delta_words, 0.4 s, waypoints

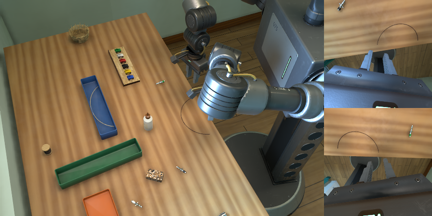R 122 999 921, 0 100 0, -60 0 80, 31. L 179 999 739, 0 100 0, 2 0 100, 31. Base. Camera 1142, 0 79 61, 100 0 0

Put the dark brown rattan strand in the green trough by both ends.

R left 1 down 20 tipaway 0 close 11 L left 1 down 20 tipaway 0 close 11 B500500500
